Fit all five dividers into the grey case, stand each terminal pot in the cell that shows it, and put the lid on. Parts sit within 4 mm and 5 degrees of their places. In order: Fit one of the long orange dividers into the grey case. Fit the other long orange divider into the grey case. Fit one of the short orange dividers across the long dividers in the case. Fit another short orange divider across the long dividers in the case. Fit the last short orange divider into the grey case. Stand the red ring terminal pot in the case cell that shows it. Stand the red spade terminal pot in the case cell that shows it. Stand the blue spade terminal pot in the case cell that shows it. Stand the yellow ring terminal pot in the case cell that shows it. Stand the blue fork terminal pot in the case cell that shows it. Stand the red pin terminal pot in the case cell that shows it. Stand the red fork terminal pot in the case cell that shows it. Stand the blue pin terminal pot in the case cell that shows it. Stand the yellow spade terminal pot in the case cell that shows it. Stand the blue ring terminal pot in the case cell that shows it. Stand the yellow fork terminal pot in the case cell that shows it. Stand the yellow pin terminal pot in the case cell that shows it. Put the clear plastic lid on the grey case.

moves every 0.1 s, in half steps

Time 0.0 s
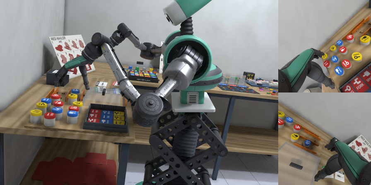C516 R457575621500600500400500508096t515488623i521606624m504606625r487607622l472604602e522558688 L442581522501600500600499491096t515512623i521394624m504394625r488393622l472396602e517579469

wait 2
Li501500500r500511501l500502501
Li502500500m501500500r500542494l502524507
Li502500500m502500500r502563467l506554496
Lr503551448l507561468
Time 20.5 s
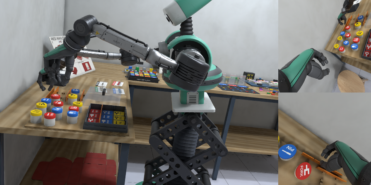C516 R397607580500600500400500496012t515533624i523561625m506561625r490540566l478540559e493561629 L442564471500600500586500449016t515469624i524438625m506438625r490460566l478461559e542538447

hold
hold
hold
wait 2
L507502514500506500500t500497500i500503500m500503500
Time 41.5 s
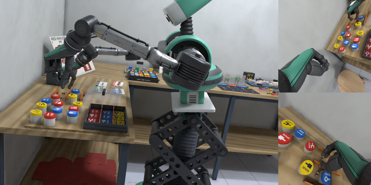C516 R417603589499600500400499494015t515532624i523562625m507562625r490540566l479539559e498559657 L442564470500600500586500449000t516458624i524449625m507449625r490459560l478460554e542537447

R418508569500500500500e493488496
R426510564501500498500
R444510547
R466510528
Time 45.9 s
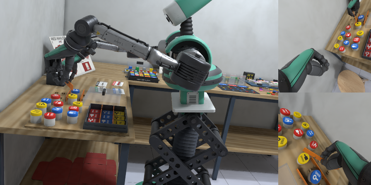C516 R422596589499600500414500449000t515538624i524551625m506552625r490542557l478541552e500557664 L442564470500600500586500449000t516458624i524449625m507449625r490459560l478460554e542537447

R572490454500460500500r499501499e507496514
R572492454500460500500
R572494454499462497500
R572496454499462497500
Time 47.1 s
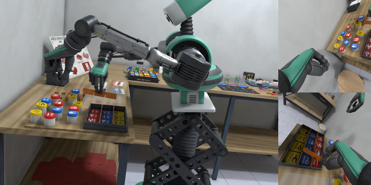C516 R468596560500600500482500402000t515538624i524551625m506552625r489542556l478542551e500560662 L442564470500600500586500449000t516458624i524449625m507449625r490459560l478460554e542537447

R560524462500466500500
R546526473499472497500
R527524484498482499500
R510516492500490500500
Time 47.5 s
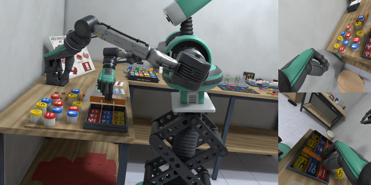C516 R477601554500600500503500400000t515538624i524551625m506552625r489542556l478542551e499563657 L442564470500600500586500449000t516458624i524449625m507449625r490459560l478460554e542537447

R504510498500494500500
R502506501
hold
R500500500
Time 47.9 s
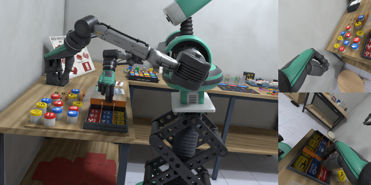C516 R478603554500600500505500400000t515538624i524551625m506552625r489542556l478542551e499564657 L442564470500600500586500449000t516458624i524449625m507449625r490459560l478460554e542537447

hold
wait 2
R501502503496500502500
R501506503493500503500
R502512504493498503500
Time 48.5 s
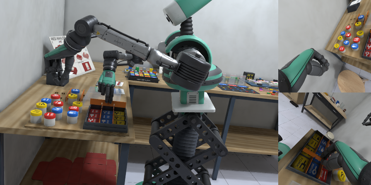C516 R478604554499600497505497400000t515538624i524551625m506552625r489542556l478542551e500565658 L442564470500600500586500449000t516458624i524449625m507449625r490459560l478460554e542537447

R502514501494498501500
R502512501
R500506500
R500502500
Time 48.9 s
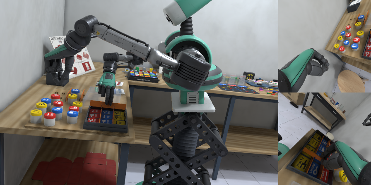C516 R478606554498600495506495400000t515538624i524551625m506552625r489542556l478542551e501567659 L442564470500600500586500449000t516458624i524449625m507449625r490459560l478460554e542537447

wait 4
R500500500
R500504500497500501500
R500506500
R502506501499500502500
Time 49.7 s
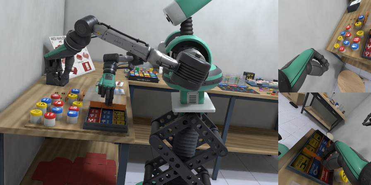C516 R478607554498600494506494400000t515538624i524551625m506552625r489542556l478542551e502568660 L442564470500600500586500449000t516458624i524449625m507449625r490459560l478460554e542537447

R502506501
R503506499501500503500
R503504499
R503502499
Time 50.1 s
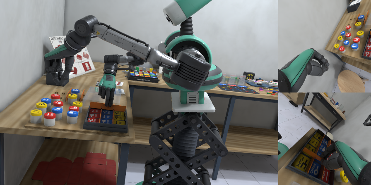C516 R478608554497600494506494400000t515538624i524551625m506552625r489542556l478542551e502568660 L442564470500600500586500449000t516458624i524449625m507449625r490459560l478460554e542537447

R502504501
R500506500499500497500
R499506502499500494500
R498504499
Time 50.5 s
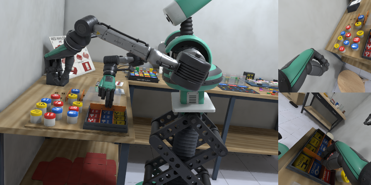C516 R478609554499600494506494400000t515538624i524551625m506552625r489542556l478542551e502569660 L442564470500600500586500449000t516458624i524449625m507449625r490459560l478460554e542537447

R498504499500500496500
R500502500501500498500
hold
hold
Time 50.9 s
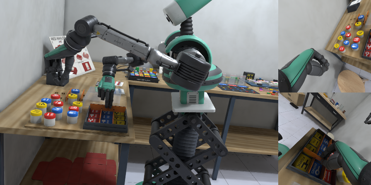C516 R478610554500600494506494400000t515538624i524551625m506552625r489542556l478542551e502569659 L442564470500600500586500449000t516458624i524449625m507449625r490459560l478460554e542537447

hold
hold
R500500500
R500506500
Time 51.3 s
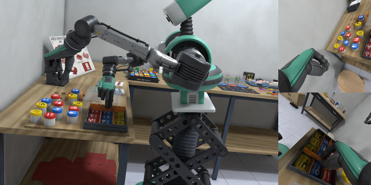C516 R478610554500600494506494400000t515538624i524551625m506552625r489542556l478542551e502569659 L442564470500600500586500449000t516458624i524449625m507449625r490459560l478460554e542537447

R500510500
R500512500
R500512500
R500512500
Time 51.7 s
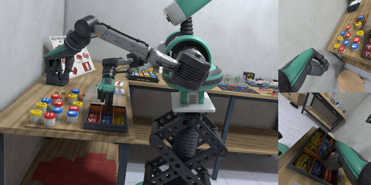C516 R478612554500600494506494400000t515538624i524551625m506552625r489542556l478542551e503570659 L442564470500600500586500449000t516458624i524449625m507449625r490459560l478460554e542537447

R502510501
R502510501
R500508500
R500504500
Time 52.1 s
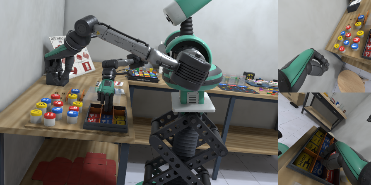C516 R478614554500600494506494400000t515538624i524551625m506552625r489542556l478542551e503571659 L442564470500600500586500449000t516458624i524449625m507449625r490459560l478460554e542537447

hold
hold
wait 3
Rt501508497i499496498m500496498
Rt500501500i500499500m500499500
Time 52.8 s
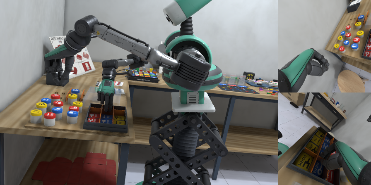C516 R478614554500600494506494400000t515538624i524552625m507552625r489542556l478542551e503571659 L442564470500600500586500449000t516458624i524449625m507449625r490459560l478460554e542537447

Rt500499500i500501500m500501500
Rt500499500i500502500m500502500
Rt500498500i500502500m500502500
Rt500498500i500503500m500503500
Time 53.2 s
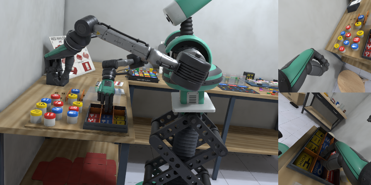C516 R478614554500600494506494400003t515536624i524554626m507554626r489542556l478542551e503571659 L442564470500600500586500449000t516458624i524449625m507449625r490459560l478460554e542537447

Rt500493500i500509500m500508500r500498502l500499502
Rt500495500r500499504l500499503
Rt500497500i500506500
Rm500502500r500499506l501499505
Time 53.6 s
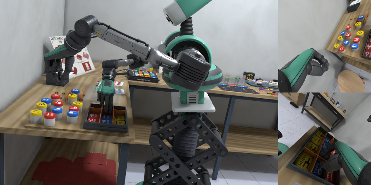C516 R478614554500600494506494400016t515531624i524562625m507562625r490541560l478541554e503571659 L442564470500600500586500449000t516458624i524449625m507449625r490459560l478460554e542537447

R500490500
R500474500r500499505l501499504
R499460502500502500500
R495458504500506500500
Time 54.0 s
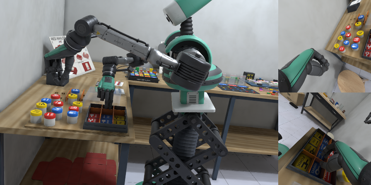C516 R478609554500600494505494400016t515531624i524562625m507562625r490540566l479539559e503569659 L442564470500600500586500449000t516458624i524449625m507449625r490459560l478460554e542537447

R486464510500514500500l500500501
R471474519500526500500
R459482526500534500500
R452490531503536499500
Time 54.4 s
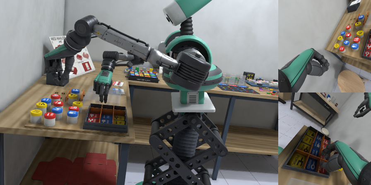C516 R471604558499600494486494401016t515531624i524562625m507562625r490540566l478539560e503567663 L442564470500600500586500449000t516458624i524449625m507449625r490459560l478460554e542537447

R451492532503538499500
R451494532502538501500
R452494531500538500500
R451496532500538500500
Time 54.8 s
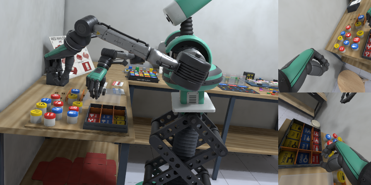C516 R461603565498600496459496409016t515531624i524562625m507562625r490540566l478539560e504565666 L442564470500600500586500449000t516458624i524449625m507449625r490459560l478460554e542537447

R451498532503538499500e501488510
R452498531503538499500
R452498531502538501500
R452498531500538500500
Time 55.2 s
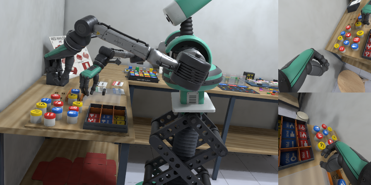C516 R450603572498600498436497424016t515531624i524562625m507562625r490540566l478539560e504564667 L442564470500600500586500449000t516458624i524449625m507449625r490459560l478460554e542537447

R451500532501538498500
R452500531501538498500
R452502531503538499500
R452502531502536501500
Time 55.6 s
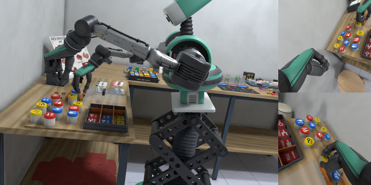C516 R440603579499600499417498444016t515531624i524562625m507562625r490540566l478539560e504564666 L442564470500600500586500449000t516458624i524449625m507449625r490459560l478460554e542537447

R452502531500536500500
R452502531501538498500
R453504532501538498500
R452504531500538500500e488492485
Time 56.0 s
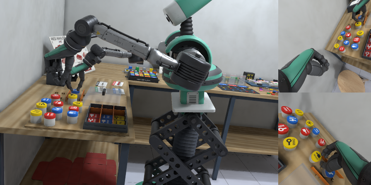C516 R430604585499600500405499468016t515531624i524562625m507562625r490540566l478539560e502564664 L442564470500600500586500449000t516458624i524449625m507449625r490459560l478460554e542537447

R453506529500536500500
R457508530501534498500
R467510522501528498500
R479510515502518501500
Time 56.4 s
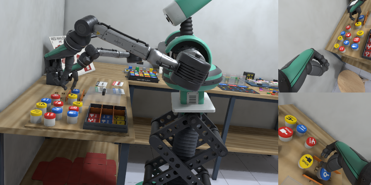C516 R422606591501600500400501491016t515531624i524562625m507562625r490540566l478539560e500563660 L442564470500600500586500449000t516458624i524449625m507449625r490459560l478460554e542537447

R488508507502510501500
R495506504500506500500
hold
hold
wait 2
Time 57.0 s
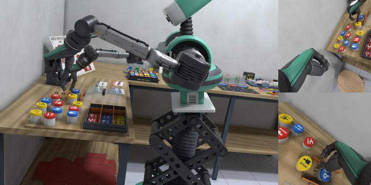C516 R421607591500600500400500494016t515531624i524562625m507562625r490540566l478539560e500563659 L442564470500600500586500449000t516458624i524449625m507449625r490459560l478460554e542537447

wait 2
R502510501
R502520501
R502530501
R500532500
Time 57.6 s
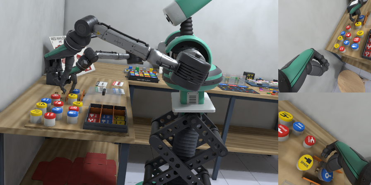C516 R421610591500600500400500494016t515531624i524562625m507562625r490540566l478539560e500565659 L442564470500600500586500449000t516458624i524449625m507449625r490459560l478460554e542537447

R500530500
R500522500
R500510500
R500502500
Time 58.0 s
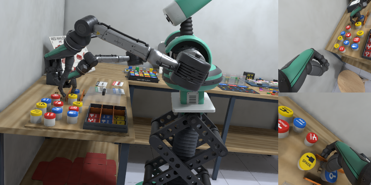C516 R421615591500600500400500494016t515531624i524562625m507562625r490540566l478539560e501567658 L442564470500600500586500449000t516458624i524449625m507449625r490459560l478460554e542537447

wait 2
Rt500505500i500495500m500495500
hold
Rt500505500i500494500m500495500
Rt500504500i500494500m500494500
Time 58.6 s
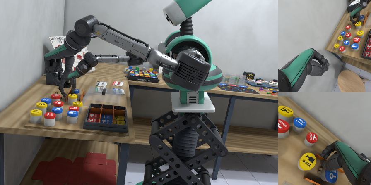C516 R421615591500600500400500494007t515535624i524557626m507557625r490540566l478539560e501567658 L442564470500600500586500449000t516458624i524449625m507449625r490459560l478460554e542537447

Rt500504500i500494500m500495500
Rt500504500i500494500m500494500
R500490500t500501499i499498499m500499499
R502472501t501506498i499497498m499497498r500501499l501500499
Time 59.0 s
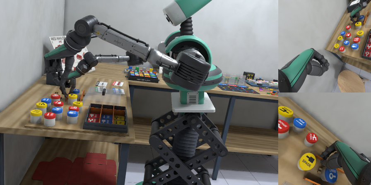C516 R421615591500600500400500494001t515537625i524553626m507553626r490540566l478539560e501567658 L442564470500600500586500449000t516458624i524449625m507449625r490459560l478460554e542537447

R502448501t501512496i498495497m499495497r500500497l501500497
R502430501t502516494i499496497m499494497e491468503
R508434495500496500500i499498498r500500497l501500497e491468506
R520452487500486500500t503516494i499495497m500492496r500500497l501500498
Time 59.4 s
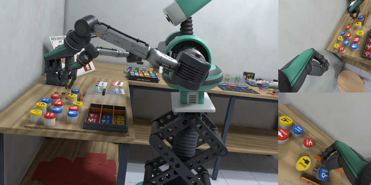C516 R421602591500600500400500493000t514539624i524552626m506553625r490540563l479539557e499562659 L442564470500600500586500449000t516458624i524449625m507449625r490459560l478460554e542537447

R538474474500474500500t502514495i498492497l501500498
R550484463500466500500r500500497l500500498 L500498500
R560490458501462498500
R564494456501460498500r500501497l500500498
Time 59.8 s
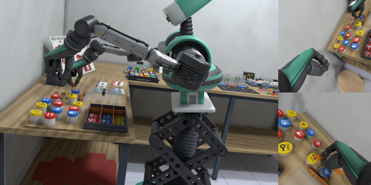C516 R431598584500600500404500471000t515539624i524552626m507552625r490540560l479539554e501561662 L442564470500600500586500449000t516458624i524449625m507449625r490459560l478460554e542537447

R565494454500460500500
R564496453500460500500r500501498l500501498
R562496455500460500500e502498504
R564498456498460499500e501498503
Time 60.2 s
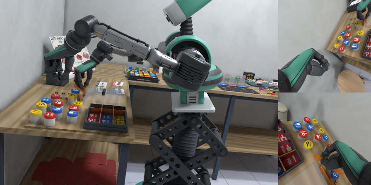C516 R444598574500600501417500445000t515539624i524552626m507552625r490541557l478540552e502562664 L442564470500600500586500449000t516458624i524449625m507449625r490459560l478460554e542537447

R564498456498460499500i498493497r500501499l500501499
R564500456501460498500
R564500453500460500500
R564500453500460500500m498492496r500502499
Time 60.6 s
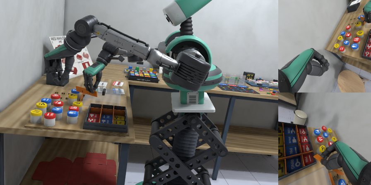C516 R458597565500600501436500423000t515539624i523552626m507552625r490542556l478541551e501563663 L442564470500600500586500449000t516458624i524449625m507449625r490459560l478460554e542538447

R564502456500460500500
R564502456499460497500
R564504456499460497500
R562504455500460500500
